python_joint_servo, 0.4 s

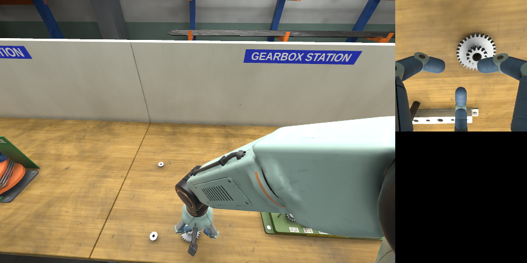R joints -42 8 132 -12 34 -4, 238 224 63, 0 -2 -100, 56 83 -2, 48, tips 0 -32 133, 28 16 132, -28 16 133. Torso joints 250. Base. Camera 58 215 645, 75 4 -66, 6 -100 0
arm.servo_j([-0.733, 0.146, 2.307, -0.212, 0.594, -0.072])
arm.gripper.move(0.048)
arm.move_thumb(0.000, -0.032, 0.133)
arm.move_index(0.028, 0.016, 0.132)
arm.move_middle(-0.028, 0.016, 0.133)
torso.move(0.250)
base.move(0.000, 0.000, 0.000)

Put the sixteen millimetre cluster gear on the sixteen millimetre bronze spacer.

arm.servo_j([-0.785, 0.219, 2.270, -0.219, 0.558, -0.001])
arm.gripper.move(0.049)
arm.move_thumb(0.000, -0.032, 0.132)
